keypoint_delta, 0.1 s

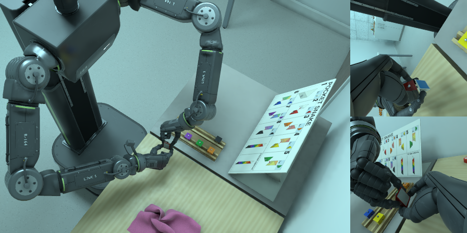R 35 1201 506, 40 49 78, 90 -7 -42, 10, tips 12 23 104, 13 54 105, 5 38 53, -9 36 47, -18 35 43. L 36 1182 517, -15 83 -53, 92 -9 -39, 10, tips 13 -23 104, 13 -53 105, 5 -38 53, -8 -35 47, -18 -35 43. Base. Camera 1292, 5 88 47, 100 -5 0

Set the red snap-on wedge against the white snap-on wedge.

R500500500509499496491501504t503514496i502486495m500500500r500499500l500500500 L501502501490502505509500497t501485496i502514496m500500500r500500500l500500500 B500500500
